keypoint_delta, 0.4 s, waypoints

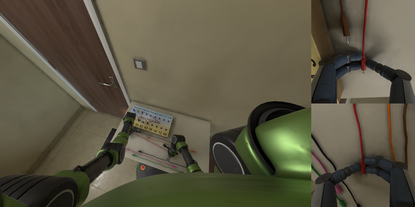R 131 1002 120, 0 100 0, 51 0 86, 7, tips 0 -13 129, 12 10 131, -12 12 131. L -236 1002 302, 0 100 0, -44 0 -90, 7, tips 0 13 129, 12 -10 132, -12 -11 132. Base. Camera 1003, 0 84 54, 100 0 0

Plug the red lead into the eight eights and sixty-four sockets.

R500500500504500506496500494t500509495i500495496m500492496 L500500500503500506497500494t500491495i500505495m500507496 B500500500
